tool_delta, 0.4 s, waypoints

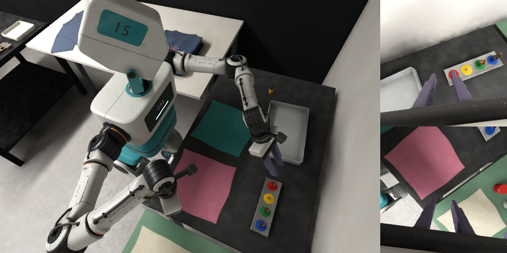R -118 777 209, 0 100 0, 33 0 -94, 40. L 260 839 352, 40 86 -32, -62 0 -78, 40. Base. Camera 945, -7 83 55, 100 8 0

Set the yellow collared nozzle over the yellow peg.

R500500500500500500500 L438370459507505491500 B500500500
